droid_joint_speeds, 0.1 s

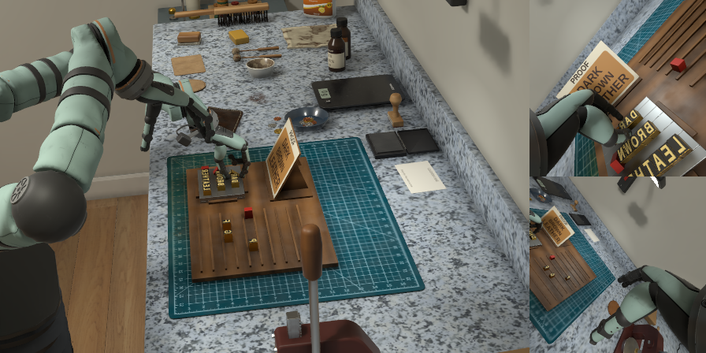R joints 115 84 -60 120 134 -115 103, 419 -206 326, 0 0 -100, 100 0 0, 81, tips 13 -10 103, 18 89 104, 3 90 105. L joints 79 58 -68 101 78 -77 80, 579 150 44, -1 0 -100, -99 17 1, 9, tips 13 -24 104, 13 -55 105, 5 -36 62. Torso joints 237. Base. Camera 260 -1457 952, 20 85 -49, 96 -27 -6

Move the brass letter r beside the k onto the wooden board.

[0.00, 0.00, 0.00, 0.00, 0.00, 0.00, 0.00, 0.00, 0.000, 0.000, 0.000, 0.000, 0.000, 0.000, 0.000, 0.000, 0.000, 0.00, 0.00, 0.00, 0.00, 0.00, 0.00, 0.00, 0.92, 0.000, -0.032, -0.001, 0.000, 0.019, 0.000, 0.000, 0.000, 0.000, 0.000, 0.000, 0.000, 0.00]
